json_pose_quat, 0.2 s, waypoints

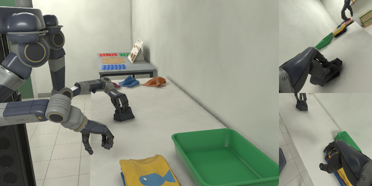R 280 -282 917, 8 5 -100, 85 53 9, 41, tips 15 19 124, 21 75 125, 4 75 125, -12 76 122, -27 78 110. L 414 221 852, 22 -48 -85, -36 77 -53, 10, tips 15 -29 125, 20 -53 126, 3 -57 126, -13 -57 123, -29 -58 111. Base. Camera 300 -1071 1377, 17 94 -31, 98 -18 -1
{"right": {"position": [0.280, -0.282, 0.917], "rotation": [0.022, 0.485, 0.873, 0.041], "gripper": 0.041, "thumb": [0.015, 0.019, 0.124], "index": [0.021, 0.075, 0.125], "middle": [0.004, 0.075, 0.125], "ring": [-0.012, 0.076, 0.122], "little": [-0.027, 0.078, 0.110]}, "left": {"position": [0.414, 0.221, 0.852], "rotation": [0.059, -0.209, 0.938, -0.269], "gripper": 0.010, "thumb": [0.015, -0.029, 0.125], "index": [0.020, -0.053, 0.126], "middle": [0.003, -0.057, 0.126], "ring": [-0.013, -0.057, 0.123], "little": [-0.029, -0.058, 0.111]}, "base": [0.000, 0.000, 0.000]}

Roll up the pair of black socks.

{"right": {"gripper": 0.042, "ring": [-0.012, 0.075, 0.122], "little": [-0.027, 0.077, 0.110]}, "left": {"position": [0.413, 0.223, 0.852], "rotation": [0.055, -0.210, 0.944, -0.247], "gripper": 0.044, "thumb": [0.015, -0.016, 0.124], "index": [0.021, -0.078, 0.125], "middle": [0.004, -0.076, 0.125], "ring": [-0.013, -0.077, 0.122], "little": [-0.029, -0.075, 0.110]}}
